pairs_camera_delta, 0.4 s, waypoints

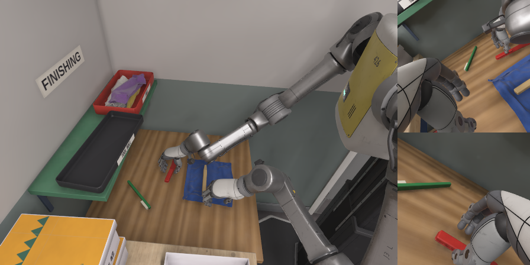R -133 175 1058, -12 78 62, -97 -23 10, 35, tips 14 25 134, 25 76 135, 7 77 135, -11 77 131. L 72 240 822, -9 67 74, 98 18 -3, 39, tips 14 -23 135, 25 -78 136, 7 -78 135, -12 -79 131. Base. Camera 885, 4 -75 -66

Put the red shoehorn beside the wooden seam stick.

R: position x=-5 y=+23 z=+20 rotation rx=+0.3 ry=+0.3 rz=+0.9 grip=+1 thumb thumb_x=+1 thumb_y=+1 thumb_z=+0 middle middle_x=+0 middle_y=+0 middle_z=+0 ring ring_x=+0 ring_y=+0 ring_z=+0 | L: position x=+0 y=+0 z=+0 thumb thumb_x=+0 thumb_y=+0 thumb_z=+0 middle middle_x=+0 middle_y=+0 middle_z=+0 ring ring_x=+0 ring_y=+0 ring_z=+0 | base forward=+0 left=+0 turn_left=+0.0
